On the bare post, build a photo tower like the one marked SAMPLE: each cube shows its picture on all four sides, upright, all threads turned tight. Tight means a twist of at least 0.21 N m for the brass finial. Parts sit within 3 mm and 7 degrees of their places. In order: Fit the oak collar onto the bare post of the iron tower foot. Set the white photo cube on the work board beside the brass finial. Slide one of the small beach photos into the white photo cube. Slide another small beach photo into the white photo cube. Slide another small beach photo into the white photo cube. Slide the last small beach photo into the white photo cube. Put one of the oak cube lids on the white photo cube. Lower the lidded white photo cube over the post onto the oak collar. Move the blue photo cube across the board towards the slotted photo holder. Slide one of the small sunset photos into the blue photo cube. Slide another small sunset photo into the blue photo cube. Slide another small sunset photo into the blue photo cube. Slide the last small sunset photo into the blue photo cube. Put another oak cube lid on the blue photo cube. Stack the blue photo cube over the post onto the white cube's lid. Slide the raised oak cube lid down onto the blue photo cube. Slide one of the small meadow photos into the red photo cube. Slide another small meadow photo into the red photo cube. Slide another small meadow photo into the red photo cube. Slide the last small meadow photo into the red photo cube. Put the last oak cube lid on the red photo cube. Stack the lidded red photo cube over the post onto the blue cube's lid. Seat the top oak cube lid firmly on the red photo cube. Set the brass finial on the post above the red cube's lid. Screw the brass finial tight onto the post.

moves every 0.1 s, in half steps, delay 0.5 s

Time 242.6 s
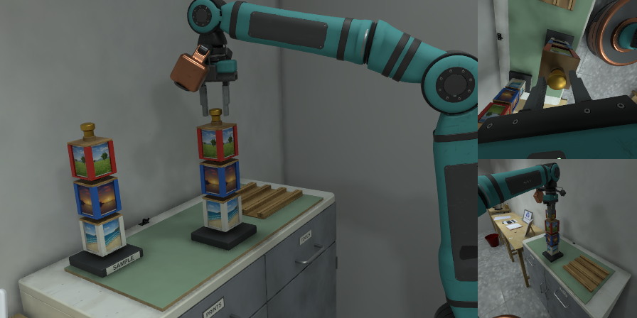C515 R481550527499600500600501495041

R502498500500526500500
R502498500500572500500
R502498500500614500500
R502498500500640500500
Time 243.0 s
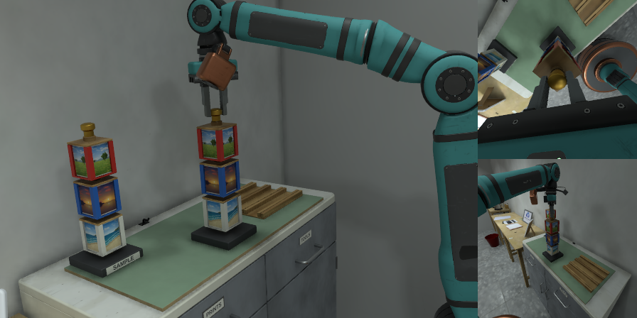C515 R481550527500600500591500542031

R502498500500652500500
R502498500500656500500
R502498498500658500500
R502498498500658500500
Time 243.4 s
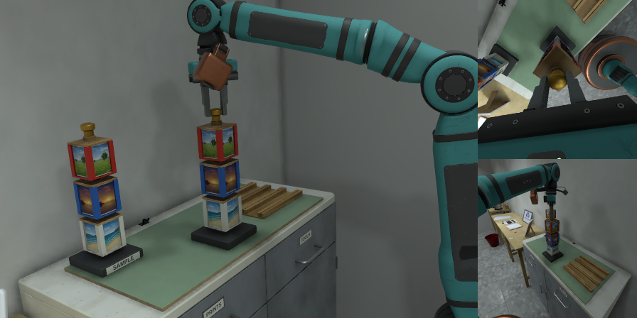C515 R481550527500600500596500527031

R504498499500658500500
R504498499500658500500
R504498499500658500500
R504498499500656500500
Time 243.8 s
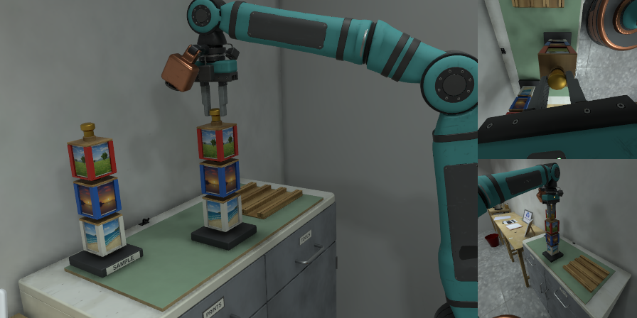C515 R480550527500600500588500452031

R504498499500656500500
R504498499500656500500
R504498499500658500500
R504498499500658500500
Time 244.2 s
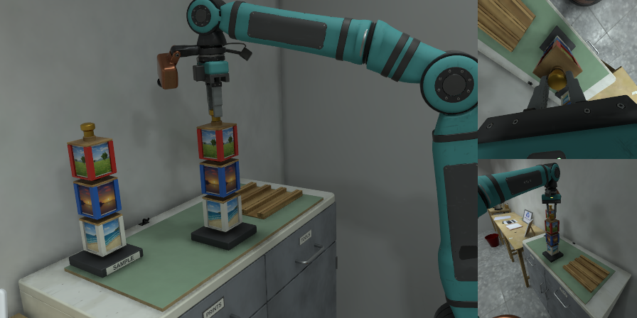C515 R480550527500600500525500403031

R503498497500658500500
R503498497500656500500
R503498497500656502500
R503498497500656502500
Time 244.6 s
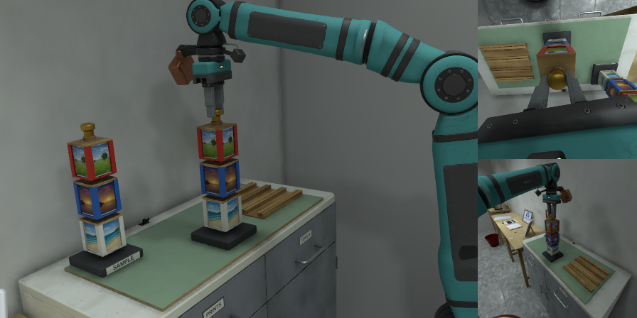C515 R480550527500600500447500415031

R503498497500658502500
R503498497500658502500
R503498497500646502500
R502498498500624502500
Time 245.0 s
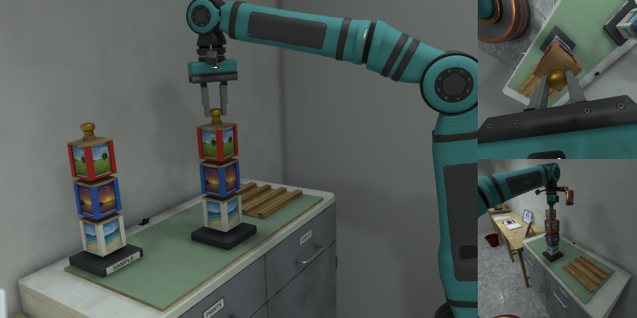C515 R481550527500600500402500481031

R500498498500590502500
R500498498500554500500
hold
hold
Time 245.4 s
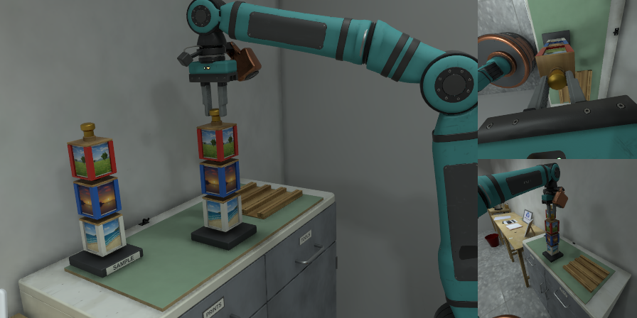C515 R481550527500600500419500558031

hold
hold
R500498498500500502510
hold
